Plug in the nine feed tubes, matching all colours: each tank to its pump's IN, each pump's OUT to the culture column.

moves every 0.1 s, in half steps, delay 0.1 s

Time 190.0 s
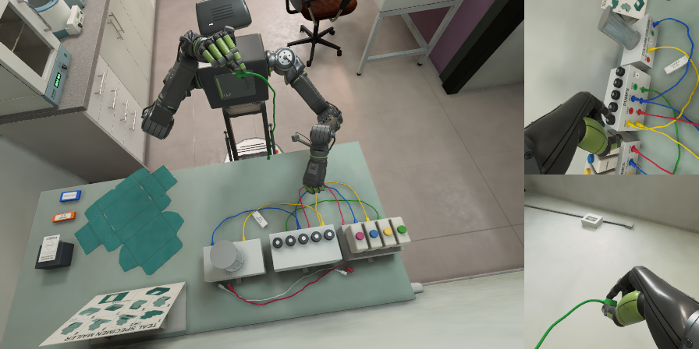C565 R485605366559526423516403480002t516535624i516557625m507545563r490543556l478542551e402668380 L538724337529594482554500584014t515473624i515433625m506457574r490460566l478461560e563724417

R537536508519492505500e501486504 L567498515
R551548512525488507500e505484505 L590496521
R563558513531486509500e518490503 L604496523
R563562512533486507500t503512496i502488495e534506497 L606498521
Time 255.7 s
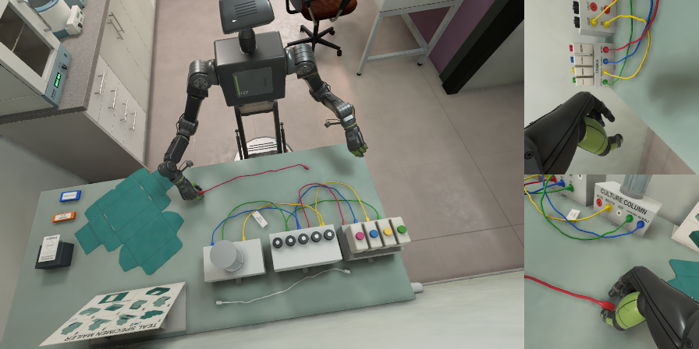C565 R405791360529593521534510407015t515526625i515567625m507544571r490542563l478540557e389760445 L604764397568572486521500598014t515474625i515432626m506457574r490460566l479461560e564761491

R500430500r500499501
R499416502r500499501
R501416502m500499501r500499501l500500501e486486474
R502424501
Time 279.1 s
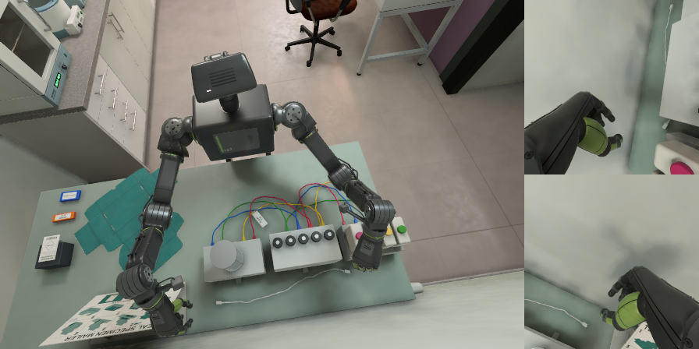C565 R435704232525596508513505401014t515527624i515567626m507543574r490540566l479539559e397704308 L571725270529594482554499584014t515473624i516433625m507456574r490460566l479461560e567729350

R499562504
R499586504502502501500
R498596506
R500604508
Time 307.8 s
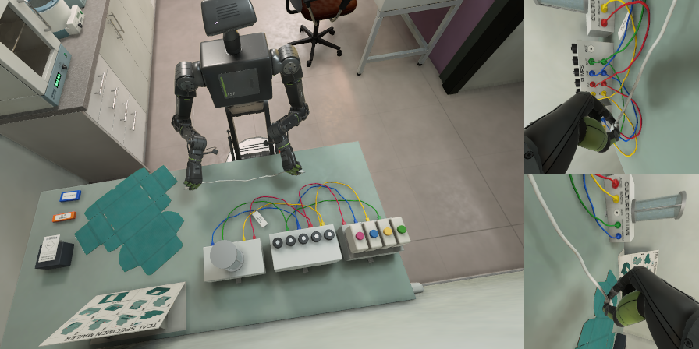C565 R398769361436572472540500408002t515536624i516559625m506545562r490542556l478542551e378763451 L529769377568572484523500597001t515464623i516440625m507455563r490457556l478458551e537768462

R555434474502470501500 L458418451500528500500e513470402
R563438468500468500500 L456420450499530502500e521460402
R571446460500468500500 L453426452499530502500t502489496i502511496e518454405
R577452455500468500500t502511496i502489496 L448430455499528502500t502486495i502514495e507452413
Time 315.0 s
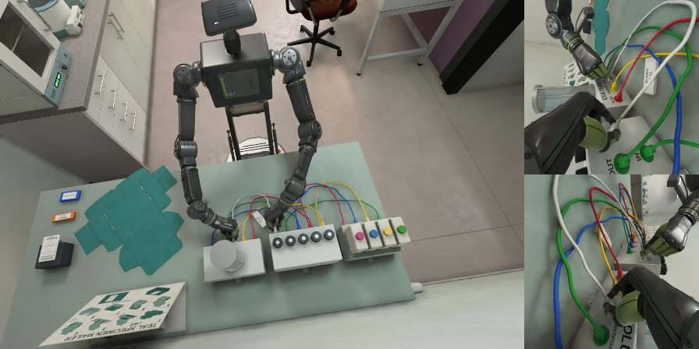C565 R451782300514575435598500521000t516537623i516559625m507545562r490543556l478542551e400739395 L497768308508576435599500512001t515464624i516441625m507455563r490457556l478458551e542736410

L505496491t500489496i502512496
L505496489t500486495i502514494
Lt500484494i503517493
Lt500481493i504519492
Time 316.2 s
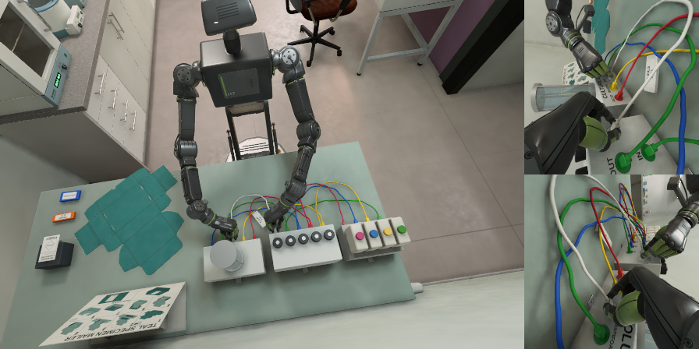C565 R450782300514575435598500521000t515537623i516559625m507545562r490543556l478542551e400739395 L497768307508576435599500512000t517463623i516441624m507455563r490457556l478458551e540735409

R501496475 L512498478
R501496473t504528487i505473486 L513498475
R502496471496502499500 L514500473
R502496471 L516502473
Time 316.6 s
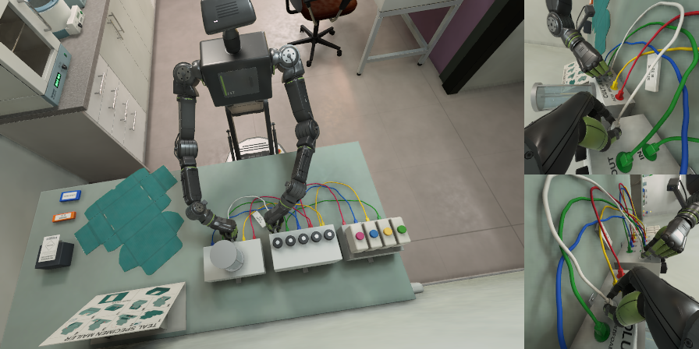C565 R450782300514575436598500522000t514536623i516557624m507545562r490543556l478542551e402737393 L497767306507576436599500511000t518462623i516441624m507455563r490457556l478458551e539733407

R500498471 L519504476
L516502480
hold
R499498473
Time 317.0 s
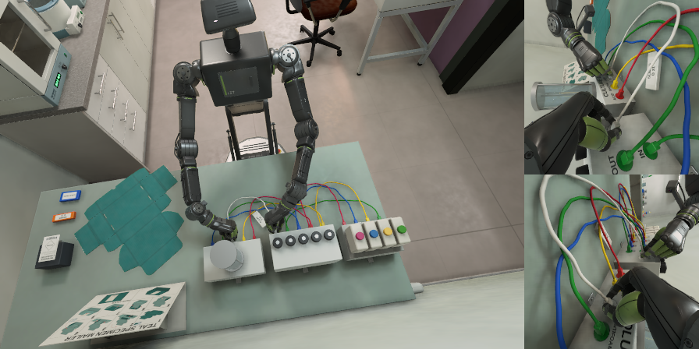C565 R450782299515575436597500522000t516537623i517558624m507545562r490543556l478542551e403736393 L497767305507576436599500511000t518462623i516441624m507455563r490457556l478458551e538732406

hold
hold
R504498472
R507496473
R510496472
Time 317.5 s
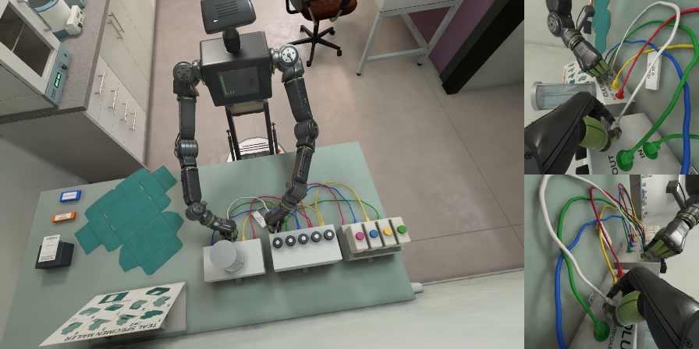C565 R450782299515575436597500522000t517536623i517557624m507545562r490543556l478542551e403736392 L497767305507576436599500511000t518462623i516441624m507455563r490457556l478458551e538732406

R510498472
R506500477498502499500
R506498479
R508498477
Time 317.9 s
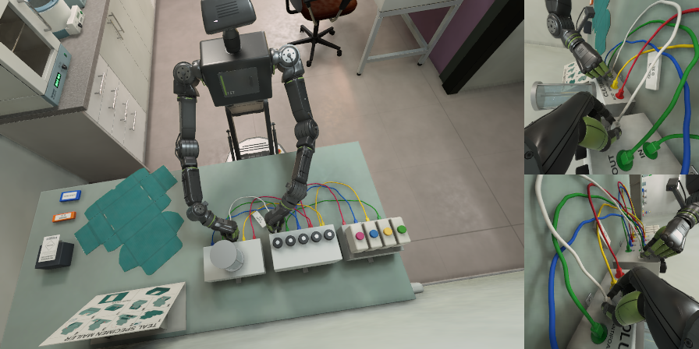C565 R451781298515575436598500522000t519537623i517558624m507545562r490543556l478542551e404735392 L497767305507576436599500511000t518463623i516441624m507455563r490457556l478458551e538732406

R510498480
hold
hold
R507498489 L511502491
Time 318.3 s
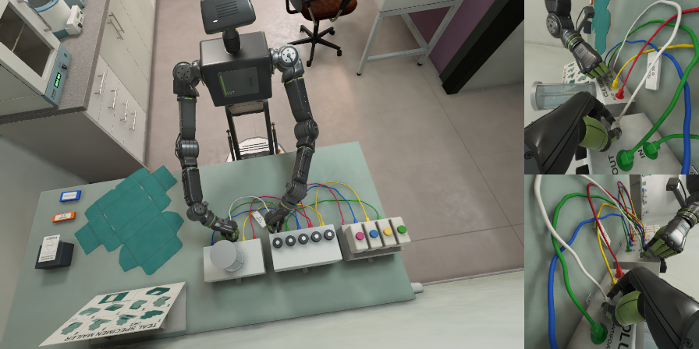C565 R451781298514575436598500522000t519536623i517557624m507545562r490543556l478542551e404735392 L497767305507576436599500511000t518463623i516442624m507455563r490457556l478458551e538732406

R504498501 L508502502
R505498505 L505500504
R504496507 L505500505t502472486
L505500505
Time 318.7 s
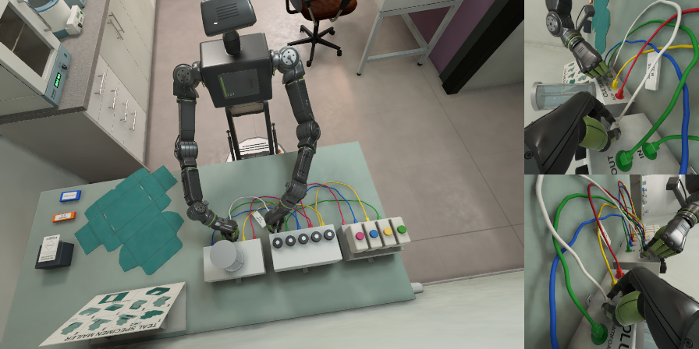C565 R451782299514574435598500521000t518536623i517557624m507545562r490543556l478542551e401738394 L497768305508576435599500512000t517463623i516442624m507455563r490457556l478458551e540734408

R505496505t502529487i505473487
hold
hold
Rt502523491i504479491 Lt503478491i504522491
Rt500508498i501493498 Lt501492498i501508498
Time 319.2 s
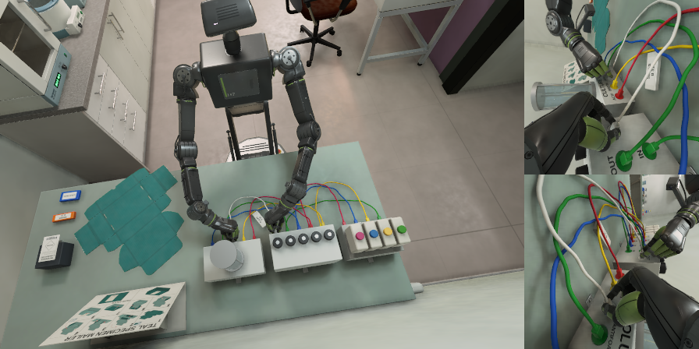C565 R451782299514574435598500521001t517536624i516557624m507545562r490543556l478542551e400739395 L497768305508575435599500512000t516463623i516441624m507455563r490457556l478458551e541735409

Rt500499500i500501500 Lt500501500i500499500
Rt500497500i500503500 Lt500503500i499497500
Rt500496499i500505500 Lt500505500i500496500
Rt499494499i499508500m500499505r500498504l500498503 L503498503t500509500i500494500m500501505r500500503l501502503
Rt498494500i499506501m500499504r500499504l500499503 Lt499507501i500494500m500501504r500501504l500501503
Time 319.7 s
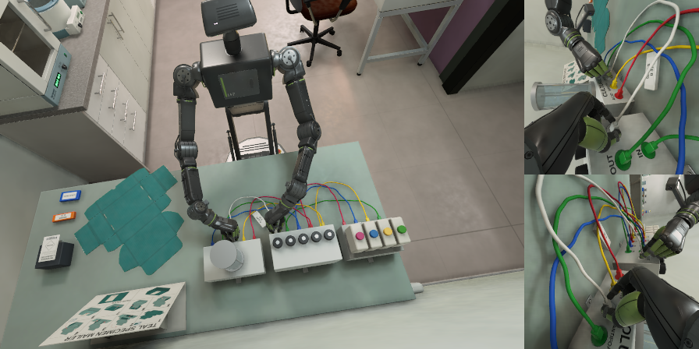C565 R451781299514574435598500521005t517532624i516559624m507545562r490543556l478542551e400739395 L498768306508576435599500512004t516465624i515437625m507455563r490457556l478458551e541735409

Rt498496501m500499508r500498507l501498506 Li500494500m499501508r500502507l500501504
Rt499499501m500500504l501499503 Li499500500m499501507r500501504l500501502
Rr500500504l501498504 L499496504i500502500m499500506r499499504l501502504
R498492506m500500502r500500502 L500492508m500500502r500500502l501501504
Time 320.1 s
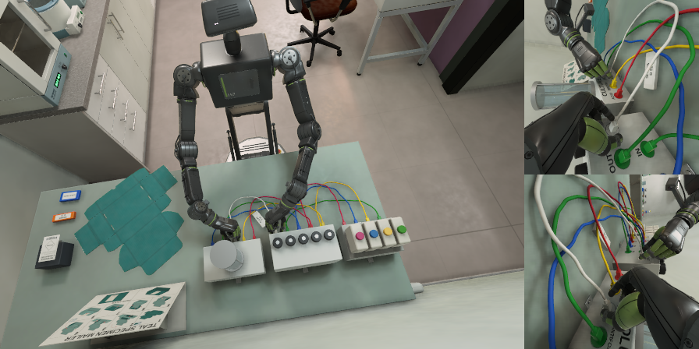C565 R452781299514574435598500521014t515526624i515567625m507544569r490541563l479540556e400739395 L498768306508576435599500512015t515473625i515430625m506457570r490459562l478460555e541735409

R492476521r500500502l500499502 L502478521i500502500m500499502r500500502
R481460538m500500502l500500502 L508460539l500500502
R461450550m500500502r500500501 L524450556r500501501
R442448552m500500502 L542448566m500500501r500501501
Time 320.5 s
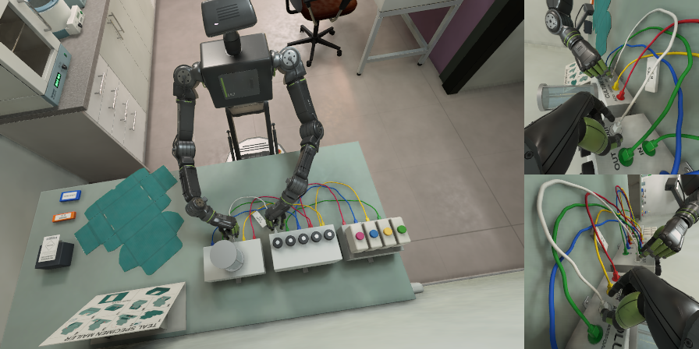C565 R450778302514574435598500521014t515527624i515567625m507544571r490541565l479539558e395742398 L499765309508576435599500512014t515473625i515433625m506457573r490459564l479461559e545736412

R427456548m499500502 L561456565
R416466541 L575466560r500500501
R410474533m500500501 L582474556
R407480528m500500501 L585480553
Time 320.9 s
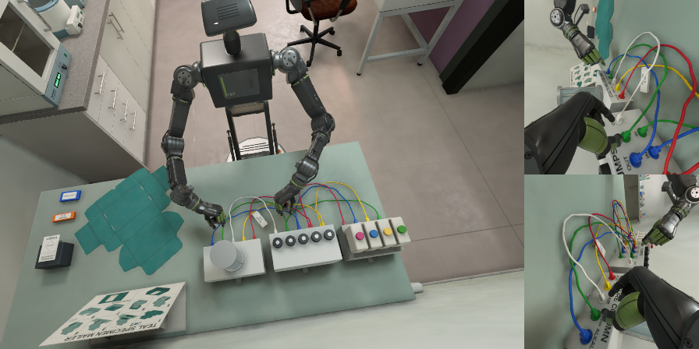C565 R434768314514574434598500521014t515527624i515567625m506544573r490541566l479539559e379743407 L511754324508575435599500512013t515473625i515433625m506457574r490460566l478461559e560737422

R404484525 L588484551
R402488523 L590488550
R405490521499500502500 L589490545
R408494518 L584494540
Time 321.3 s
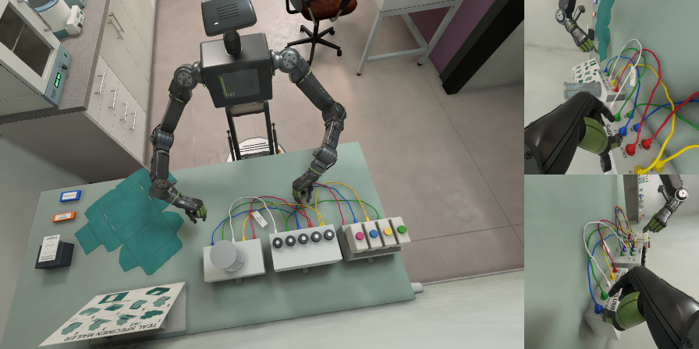C565 R415765318515574434598499521014t515527624i515567625m506543574r490541566l479539559e367741414 L528751333508575435599500512013t515473625i515433625m506457574r490460566l478461560e573736434

R420496513 L575496535
R435498511 L561498527
R463498506 L535498516
hold
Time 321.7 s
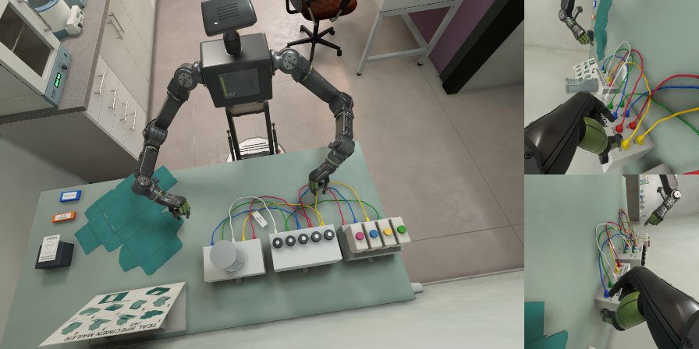C565 R395764322514574434598500521014t515527624i515567625m506543574r490541566l479539559e359738419 L547750342508575435599500512013t515473625i515433625m506457574r490460566l478461560e581732444

hold
R499498502
hold
hold
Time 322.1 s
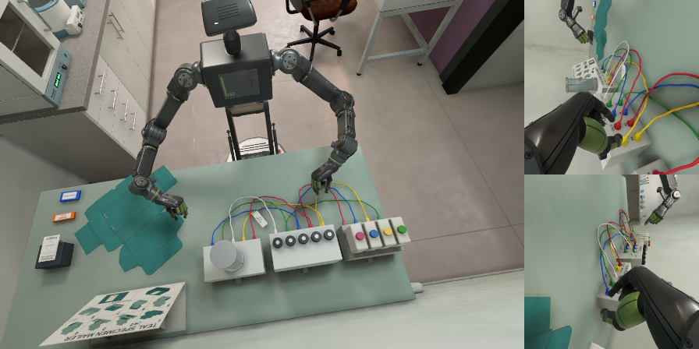C565 R393764322514574434598500521014t515527624i515567625m506543574r490541566l479539559e359737419 L549750343508575435599500512013t515473625i515433625m506457574r490460566l478461560e582732445

hold
L501498502
hold
hold
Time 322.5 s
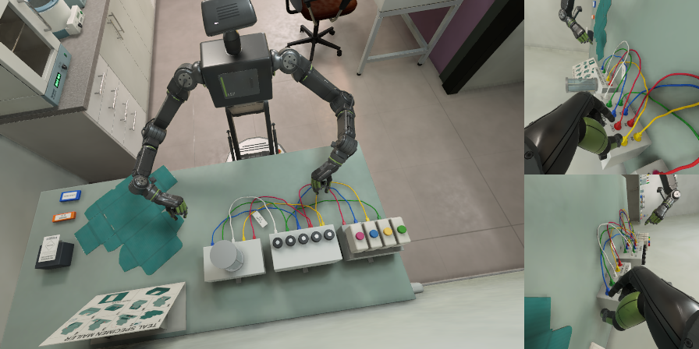C565 R393764322514574434598500521014t515527624i515567625m506543574r490541566l479539559e359737419 L549750343508575435599500512013t515473625i515433625m506457574r490460566l478461560e582732445

hold
hold
hold
hold
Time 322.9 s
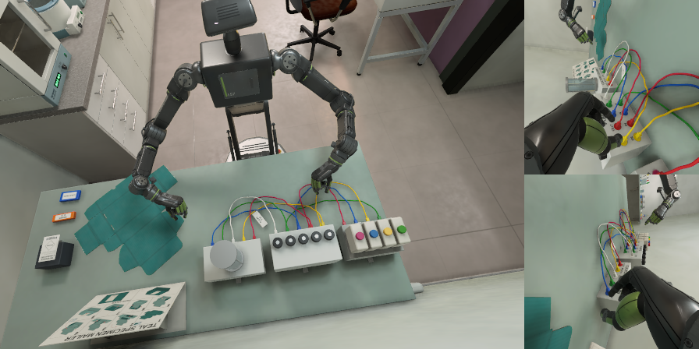C565 R393764322514574434598500521014t515527624i515567625m506543574r490541566l479539559e359737419 L549750343508575435599500512013t515473625i515433625m506457574r490460566l478461560e582732445

done
